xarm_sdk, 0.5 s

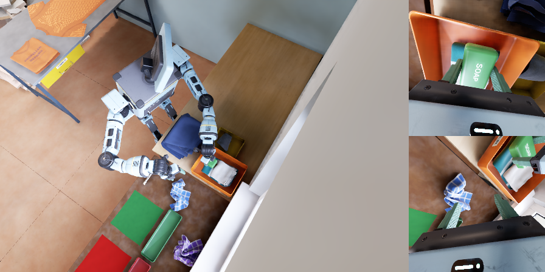R 578 -251 204, 26 26 -93, 33 88 34, 77. L 616 -21 102, 3 1 -100, -23 97 0, 63. Base. Camera 1000 -356 1725, -30 25 -92, 68 73 -3
right.set_servo_cartesian([578.2, -250.9, 204.4, 159.9, 8.4, 156.4])
right.set_gripper_position(595)
left.set_servo_cartesian([615.8, -20.8, 101.5, 179.8, 2.0, -166.8])
left.set_gripper_position(487)
base.move(0.0, 0.0, 0.0)

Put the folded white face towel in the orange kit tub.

right.set_servo_cartesian([578.2, -251.0, 204.2, 159.9, 8.4, 156.4])
left.set_servo_cartesian([615.2, -21.6, 94.6, 179.8, 2.0, -166.8])
left.set_gripper_position(413)
base.move(0.0, 0.2, 0.0)
